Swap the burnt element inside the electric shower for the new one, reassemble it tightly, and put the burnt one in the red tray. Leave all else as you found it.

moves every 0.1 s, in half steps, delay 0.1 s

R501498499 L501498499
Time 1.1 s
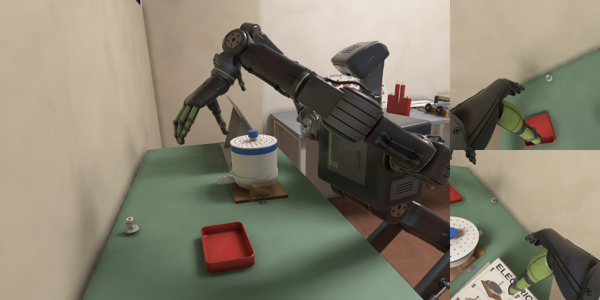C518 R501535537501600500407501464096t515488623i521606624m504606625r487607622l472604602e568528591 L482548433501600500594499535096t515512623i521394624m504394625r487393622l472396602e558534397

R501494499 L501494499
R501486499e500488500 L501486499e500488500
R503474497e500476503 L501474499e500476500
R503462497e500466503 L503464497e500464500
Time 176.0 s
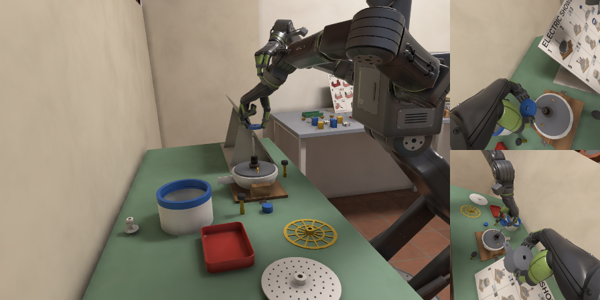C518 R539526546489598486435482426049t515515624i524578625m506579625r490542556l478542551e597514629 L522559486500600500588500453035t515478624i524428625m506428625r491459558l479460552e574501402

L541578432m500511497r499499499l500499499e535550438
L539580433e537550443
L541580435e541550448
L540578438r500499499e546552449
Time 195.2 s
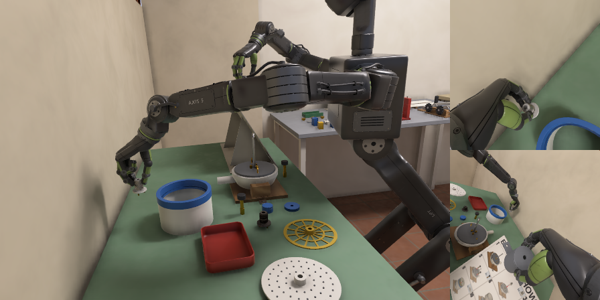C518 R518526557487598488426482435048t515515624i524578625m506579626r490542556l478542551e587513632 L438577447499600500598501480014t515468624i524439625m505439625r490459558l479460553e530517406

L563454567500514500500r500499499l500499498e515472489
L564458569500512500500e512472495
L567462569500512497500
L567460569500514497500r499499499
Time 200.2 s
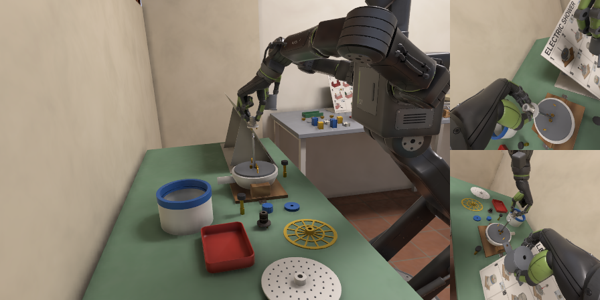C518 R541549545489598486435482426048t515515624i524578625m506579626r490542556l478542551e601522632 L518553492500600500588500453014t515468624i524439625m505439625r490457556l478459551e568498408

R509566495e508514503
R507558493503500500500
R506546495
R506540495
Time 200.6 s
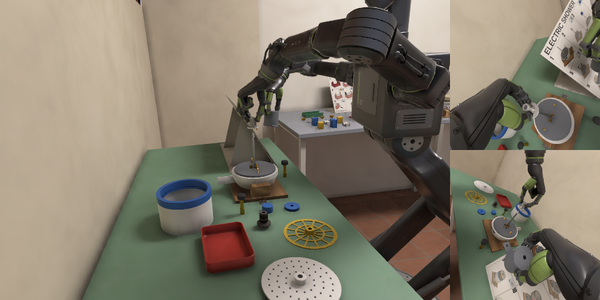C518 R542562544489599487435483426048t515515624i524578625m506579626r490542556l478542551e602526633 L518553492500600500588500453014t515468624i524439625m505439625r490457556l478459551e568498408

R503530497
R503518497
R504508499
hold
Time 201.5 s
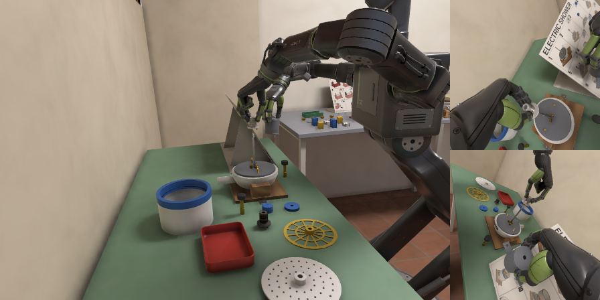C518 R542568544489599487435483426048t515515624i524578625m506579626r490542556l478542551e602527633 L518554493500600500580500440014t515468624i524439625m505439625r490457556l478459551e568502406

L500500497500562500500
L501500499501564501500
L503502497501564501500
L501500499499562501500
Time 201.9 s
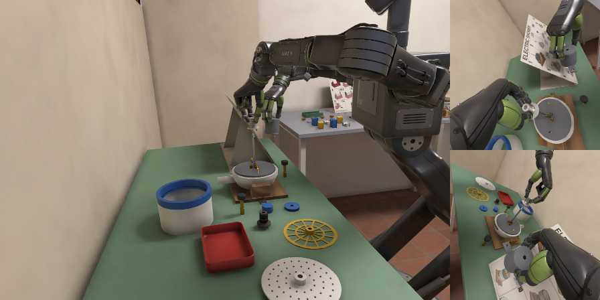C518 R542567544489599487435483426048t515515624i524578625m506579626r490542556l478542551e602527633 L518554492500600500544500410014t515468624i524439625m505439625r490457556l478459551e566510404

L503500500499558501500
L503500500500538500500
hold
hold
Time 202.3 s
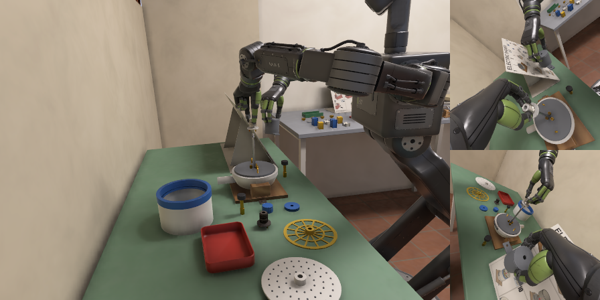C518 R542568544489599487435483426048t515515624i524578625m506579626r490542556l478542551e602527633 L518555493500600500512500401014t515468624i524439625m505439625r490457556l478459551e562515407

hold
hold
L503506497500506500500e499502501
L503516500500510500500e497504503
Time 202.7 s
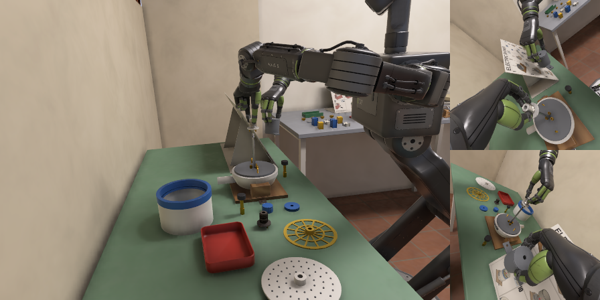C518 R542567544489599487435483426048t515515624i524578625m506579626r490542556l478542551e602527633 L519555492500600500511500401014t515468624i524439625m505439625r490457556l478459551e562515407

L503518500
L501514499
Rt503523496i498489499m501488497 L503512497
L503510497
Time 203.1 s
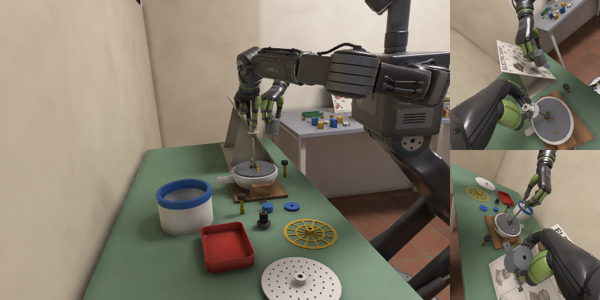C518 R542568544489599487435483426048t515515624i524578625m506579626r490542556l478542551e602527633 L519558493500600500507500400014t515468624i524439625m505439625r490457556l478459551e562516407

hold
L501500499
hold
hold
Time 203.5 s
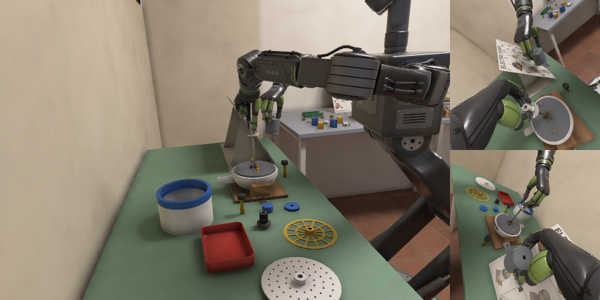C518 R542567544489599487435483426049t516515624i523578626m507579626r490542556l478542551e602527633 L519560492500600500507500400014t514468624i524439625m505439625r490457556l478459551e562517407

L503508500
Rt500523495 L503518500
L503520497
L503514497
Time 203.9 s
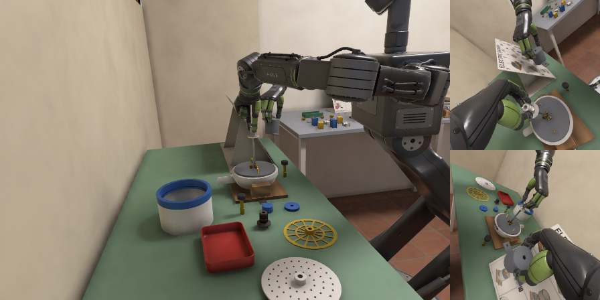C518 R542567544489599487435483426049t516515624i523578626m507579626r490542556l478542551e602527633 L519562493501600500507500400014t514468624i524439625m505439625r490457556l478459551e562518407

L501508499
hold
hold
hold
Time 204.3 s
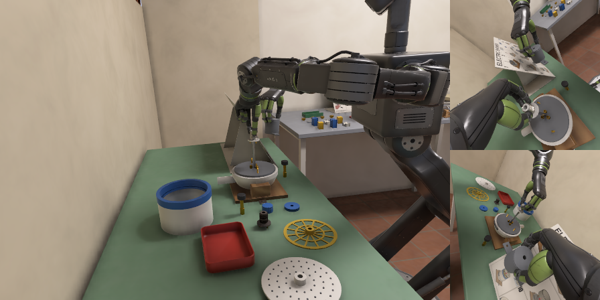C518 R542567544489599487435483426049t515515624i523578626m507579626r490542556l478542551e602527633 L519564493500600500507500400014t514468624i524439625m505439625r490457556l478459551e561519407

L501524499
L501552499
L501562499
L503560497e499524499
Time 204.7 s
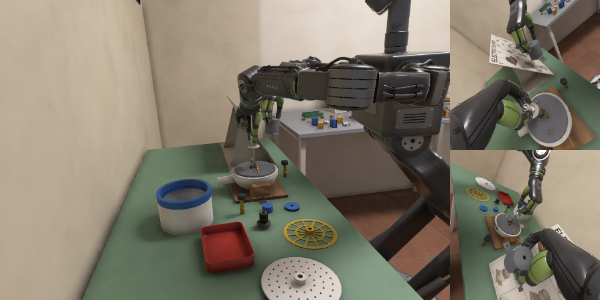C518 R542567544489599487435483426049t515515624i523578626m507579626r490542556l478542551e602527633 L519574493501600500507500400014t514468624i524439625m505439625r490457556l478459551e561524407

L503552497i497515495m500512495e497516503
L501542499
L503528500500502503500
L501520499
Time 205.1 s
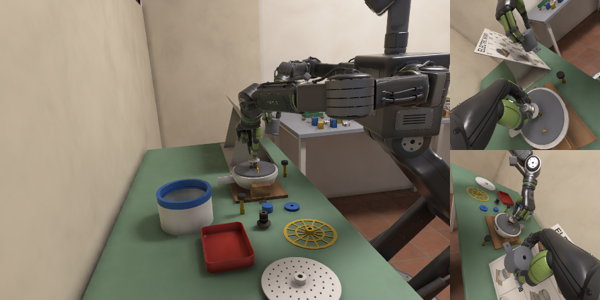C518 R542567544489599487435483426049t515515624i523578626m507579626r490542556l478542551e602528633 L519583493500600500507500400014t514468624i523439626m505439625r490457556l478459551e561527407

L501510499500500500500
L501502499
hold
hold
L501506499
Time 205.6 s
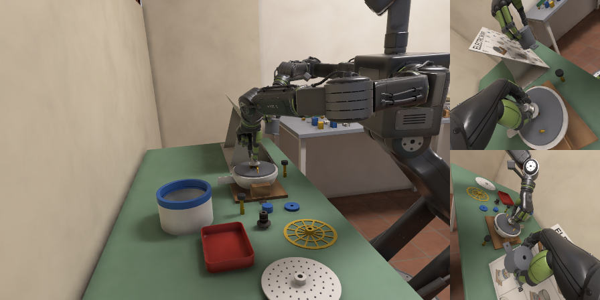C518 R542567544489599487435483426049t515515624i523578626m507579626r490542556l478542551e602528633 L519585493500600500507500400014t514468624i523439626m505439625r490457556l478459551e561528407

L501512499
L501508499
hold
hold
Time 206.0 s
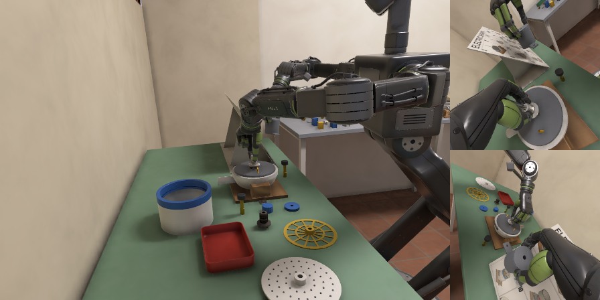C518 R542567544489599487435483426049t515515624i523578626m507579626r490542556l478542551e602528633 L519586493500600500507500400014t514468624i523440626m505439625r490457556l478459551e561529407

Lt501486496i499508498m500506498
L503502497t499500500i500501500m500501500
Lt500502500i500498500m500498500
L503496497t500504500i500496500m500496500
L503468497t501509500i500488500m500489500r500501502l500501501
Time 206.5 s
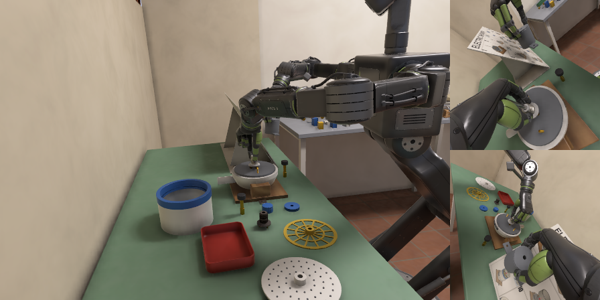C518 R542568544489599487435483426049t515515624i523578626m507579626r490542556l478542551e602528633 L519586493500600500507500400018t514471624i523438626m505437625r490457556l478459551e561529407

L501436499t501520500i500478499m500479500r501503503l501502505
L503416500t501515500i500483499m501484500r500502506l500501504e503462500
L506410500i500491500r500501504l501502504e503456503
L504408499500496500500t500502500r500500503l501501504e506458500
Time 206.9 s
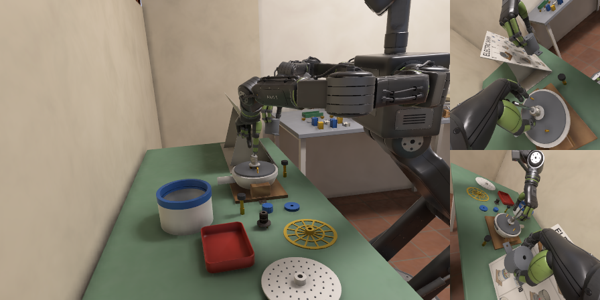C518 R542567544489599487435483426049t515515624i523578626m507579626r490542556l478542551e602527633 L519572492500600500507500400054t515488624i523418625m506419625r490460561l478460555e561521407

L506414492500488500500r500500502l501501504e512458495
L521446464500466500500r500500502l500499503
L539488436501446499500r500500502l500500501
L545526422501446499500r500500502l500500501
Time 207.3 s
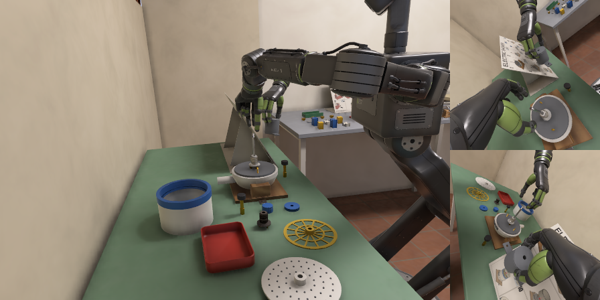C518 R542568544489599487435483426049t515515624i523578626m507579626r490542556l478542551e602527633 L522559488500600500525500403056t515489624i523418626m506418625r490460564l479461559e570514398

L547552421501454499500r500500502
L545564425500458500500
L542564431500460500500
L539560436500462500500e565526453
